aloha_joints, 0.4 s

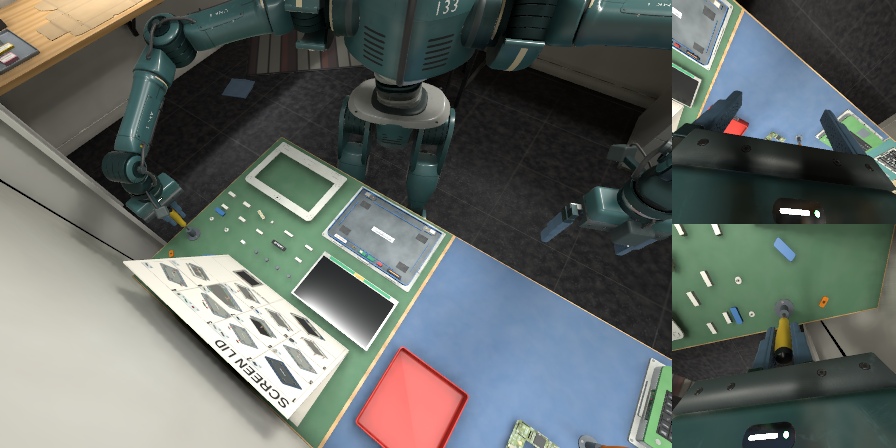R joints 75 68 -92 70 -90 73 -64, 466 -516 104, 0 0 -100, 92 -40 -1, 19. L joints 126 66 -124 102 -77 87 -149, 436 368 292, 0 0 -100, 0 100 0, 110. Torso joints 465. Base. Camera 755 20 802, -45 -15 -88, -23 97 -4
[2.197, 1.157, -2.162, 1.778, -1.338, 1.517, -2.599, 1.00, 1.304, 1.186, -1.611, 1.229, -1.565, 1.271, -1.113, 0.18, 0.465, 0.000, 0.000, 0.000]

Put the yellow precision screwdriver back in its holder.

[2.197, 1.157, -2.162, 1.778, -1.338, 1.517, -2.599, 1.00, 1.285, 1.176, -1.614, 1.214, -1.564, 1.248, -1.117, 0.00, 0.465, 0.000, 0.000, 0.000]
